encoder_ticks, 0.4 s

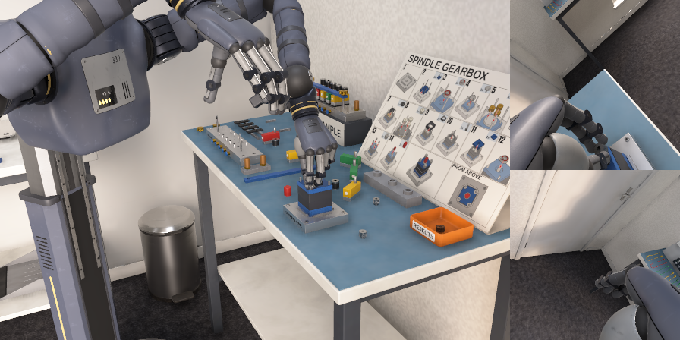R joints 99 43 -67 103 -109 97 -126, 560 -182 383, 0 0 -100, 100 0 0, 96, tips 15 -12 123, 21 106 124, 4 106 125, -13 107 122, -28 104 102. L joints 114 48 -137 115 70 -24 35, 502 163 107, -1 0 -100, -73 68 1, 6, tips 17 -36 124, 24 -58 125, 5 -56 126, -10 -41 57, -22 -41 51. Torso joints 744. Base. Camera 939 -806 575, -47 80 -38, 87 49 -5
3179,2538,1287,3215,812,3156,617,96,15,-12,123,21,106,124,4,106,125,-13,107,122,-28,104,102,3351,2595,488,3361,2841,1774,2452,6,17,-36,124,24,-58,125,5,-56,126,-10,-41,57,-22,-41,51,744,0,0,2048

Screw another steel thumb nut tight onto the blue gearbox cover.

3178,2539,1286,3217,811,3155,618,96,15,-12,123,21,106,124,4,106,125,-13,107,122,-28,104,102,3270,2625,587,3276,3264,1734,1824,0,13,-47,121,23,-52,123,6,-52,124,-10,-43,56,-21,-42,51,746,0,0,2048
